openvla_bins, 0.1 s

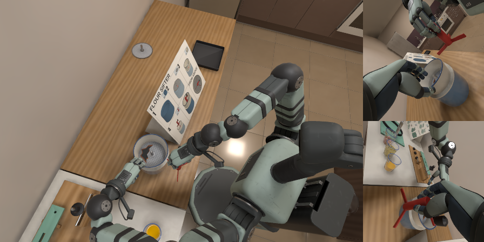R -8 157 721, -9 42 90, -92 32 -24, 15, tips 13 25 104, 19 51 105, 3 53 106, -10 46 102. L -159 188 744, 12 11 99, -47 88 -4, 31, tips 13 -17 105, 18 -61 105, 4 -61 105, -10 -62 102. Base. Camera 957, 5 -42 -91

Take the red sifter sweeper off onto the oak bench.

130 138 143 128 128 126 1 128 128 128 128 128 128 128 128 128 128 128 128 129 125 134 128 129 131 101 128 128 128 128 128 128 128 128 128 128 128 128 128 128 128
